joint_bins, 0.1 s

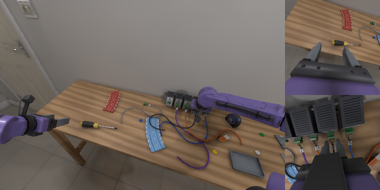R joints 133 79 33 110 -88 -75 90, 505 -452 853, 32 -21 -92, -55 -83 0, 25. L joints 93 77 87 119 63 54 4, 560 251 963, 62 -34 -71, -48 -88 0, 70. Torso joints 694. Base. Camera 131 -22 1417, 72 -20 -67, -27 -96 0

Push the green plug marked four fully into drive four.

128 127 128 127 128 129 128 38 128 128 128 128 128 128 128 191 128 128 128 128
